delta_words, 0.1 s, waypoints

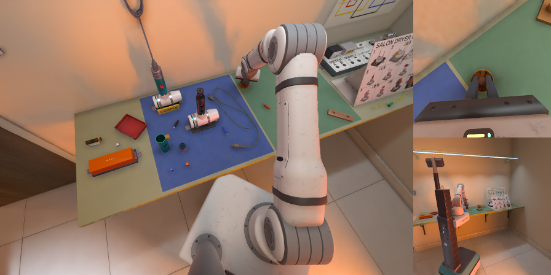R 210 711 708, 10 90 43, 97 -1 -22, 17. Base. Head 28 63. Camera 739, 0 89 45, 100 0 0

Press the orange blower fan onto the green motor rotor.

R right 29 up 58 near 11 tipaway 0 close 17 B500500500 E501500
